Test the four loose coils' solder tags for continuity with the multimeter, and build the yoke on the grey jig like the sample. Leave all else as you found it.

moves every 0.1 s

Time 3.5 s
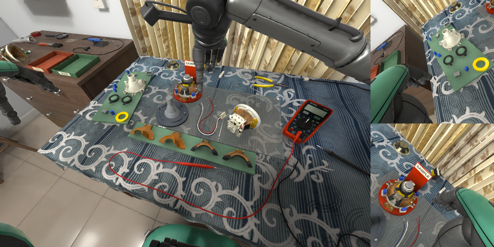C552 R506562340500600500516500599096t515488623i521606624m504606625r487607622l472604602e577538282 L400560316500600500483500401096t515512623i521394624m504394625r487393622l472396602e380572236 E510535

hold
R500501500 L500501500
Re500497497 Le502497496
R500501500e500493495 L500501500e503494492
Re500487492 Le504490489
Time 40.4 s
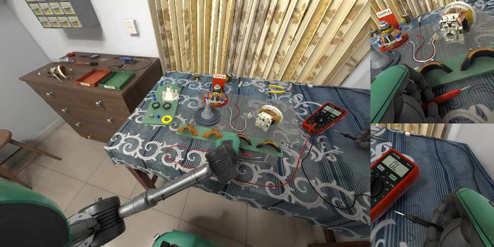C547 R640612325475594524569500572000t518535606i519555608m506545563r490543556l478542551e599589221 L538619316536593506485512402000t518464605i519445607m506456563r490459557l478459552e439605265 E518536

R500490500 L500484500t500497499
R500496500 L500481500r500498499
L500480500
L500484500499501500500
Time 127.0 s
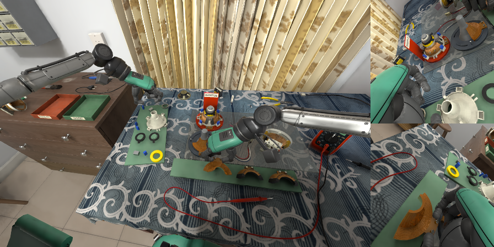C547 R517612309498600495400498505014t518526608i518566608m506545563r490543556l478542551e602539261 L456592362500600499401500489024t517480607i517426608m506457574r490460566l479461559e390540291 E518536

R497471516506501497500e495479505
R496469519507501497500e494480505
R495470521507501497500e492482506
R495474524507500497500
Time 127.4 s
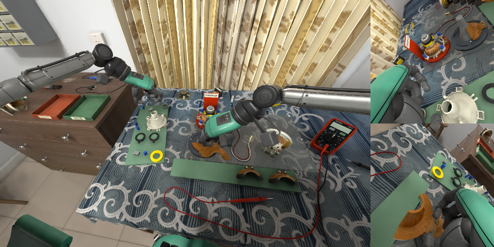C547 R516602316502600503400502506014t518526608i518566608m506545563r490543556l478542551e600531263 L456592363500600499401500489024t517480607i517426608m506457574r490460566l479461559e390540291 E518536

R495476526507501497500
R495478528507501497500
R495479529507501497500
R494483531507500497500
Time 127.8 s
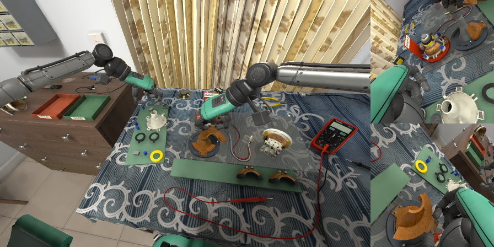C547 R514592329506599513400505507014t518526608i518566608m506545563r490543556l478542551e595527266 L456592362500600499401500489024t517480607i517426608m506457574r490460566l479461559e390540291 E518536

R493486532507500497500e481493513
R493495533507501496500e479496514
R494502533507501497500e479499513
R495512528506501497500e482505511
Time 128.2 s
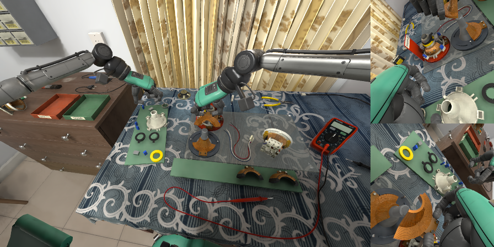C547 R511591343511597522401509509014t518526608i518566608m506545563r490543556l478542551e587526271 L456592362500600499401500489024t517480607i517426608m506457574r490460566l479461559e390540291 E518536

R497519521505500498500
R498526511503500499500
R499527505
R500528501501500500500
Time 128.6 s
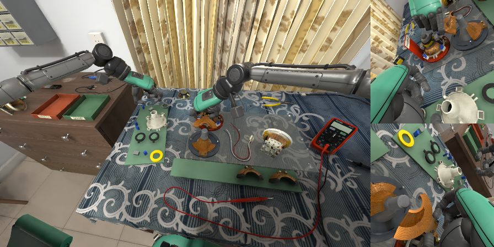C547 R510600347512596525401510509014t518526608i518566608m506545563r490543556l478542551e582531274 L456592362500600499401500489024t517480607i517426608m506457574r490460566l479461559e390540291 E518536

R500527500
R500524499e497509502
R500519499
R500511500t502527482i505474485
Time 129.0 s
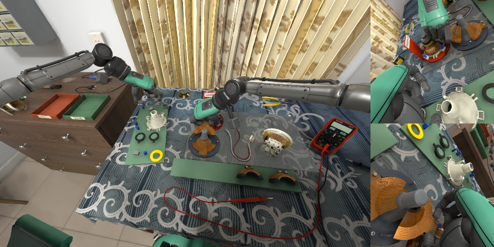C547 R510609347512596526401510509014t518526608i518566608m506545563r490543556l478542551e581535275 L456592362500600499401500489024t517480607i517426608m506457574r490460566l479461559e390540291 E518536

hold
hold
Ri505473482
hold
hold
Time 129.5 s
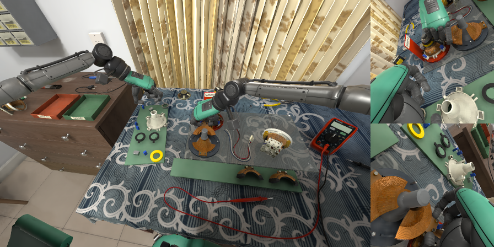C547 R510610347512596526401510509013t517527607i518567610m506545563r490543556l478542551e581536275 L455592362500600499401500489024t517480607i517426608m506457574r490460566l479461559e390540291 E518536

R501504499500501500500
R501509499
R501512498500501500500
R501510497
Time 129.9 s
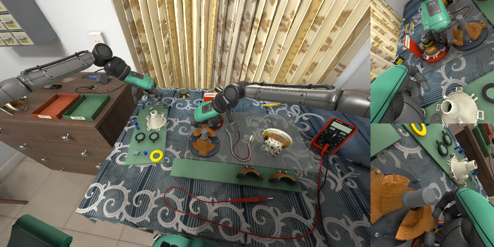C547 R510613347512596526401510510013t517527608i518567610m506545563r490543556l478542551e581537275 L455592362500600499401500489024t517480607i517426608m506457574r490460566l479461559e390540291 E518536

R500509496
R500508496
R500506496
R500506496
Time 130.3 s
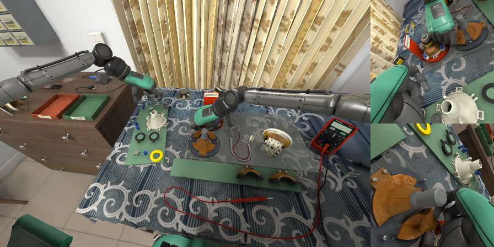C547 R510616346512596526401510511013t518527608i518567609m506545563r490543556l478542551e581538275 L456592362500600499401500489024t517480607i517426608m506457574r490460566l479461559e390540291 E518536

R500504497
hold
hold
R499500499500498499500
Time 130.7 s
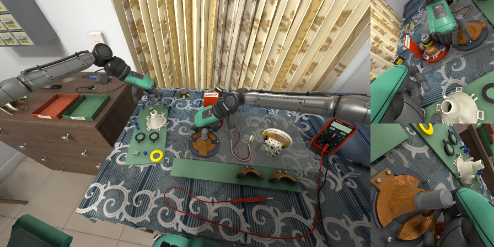C547 R510617345512596526401510511013t518527608i518567609m506545563r490543556l478542551e582539275 L456592362500600499401500489024t517480607i517426608m506457574r490460566l479461559e390540291 E518536

R499501498500497500500
R498502497500497500500
R499503498
hold
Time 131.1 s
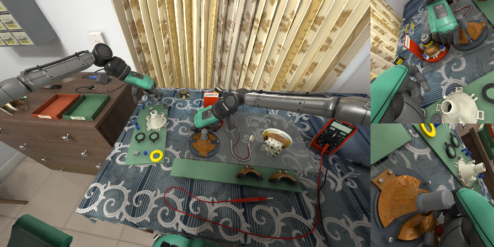C547 R510617344511596526401510507013t518527608i518567609m506545563r490543556l478542551e582540275 L456592362500600499401500489024t517480607i517426608m506457574r490460566l479461559e390540291 E518536

hold
hold
hold
hold
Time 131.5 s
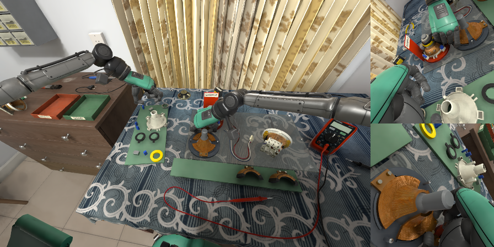C547 R510617344511596526401510507013t518527608i518567609m506545563r490543556l478542551e582540275 L456592362500600499401500489024t517480607i517426608m506457574r490460566l479461559e390540291 E518536

Rt500514493i502485493
Rt501500500i500499500
Rt500499500i500501500
Rt499498499i500502500
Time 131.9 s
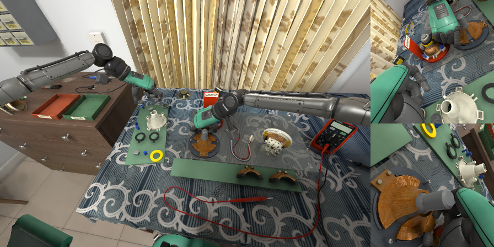C547 R510617344511596526401510507015t519526608i518567609m506545563r490543556l478542551e582540275 L456592362500600499401500489024t517480607i517426608m506457574r490460566l479461559e390540291 E518536

Rt499498499i500503500
Rt500497500i500504500
Rt499495500i499508500m500499504r500498503l501498502
R500500500t499497499m500500506r500499503l500499503
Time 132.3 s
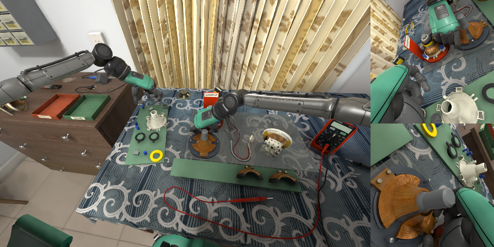C547 R510617344511596526401510507021t518521607i517572608m506544565r490542558l479541552e582540275 L456592362500600499401500489024t517480607i517426608m506457574r490460566l479461559e390540291 E518536

Ri499505499m500500506r500498506l501498506
Rm500500506l500499504
R500497500i499502500m500499505
R500492500i500499500r500500502l500500502
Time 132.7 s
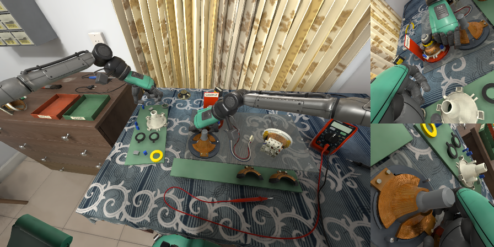C547 R510617344512596526401510507023t517521606i516575607m506543573r490541562l478540557e582540275 L455592362500600499401500489024t517480607i517426608m506457574r490460566l479461559e390540291 E518536

R500485500i500497500m500500502r500500502
R500478500r500500502e502486499
R500475500r500500502l501500501e502484499
R500478500
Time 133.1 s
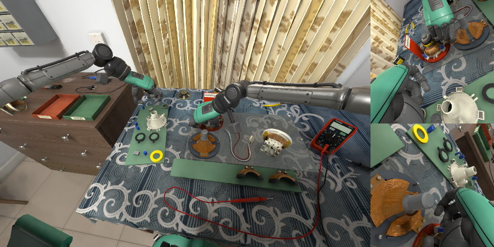C547 R510609344512596526401510507022t517521606i517572607m506544574r490541565l479540559e583535275 L456592362500600499401500489024t517480607i517426608m506457574r490460566l479461559e390540291 E518536

R500487500l500500501
R500493500r500499501
hold
hold
hold
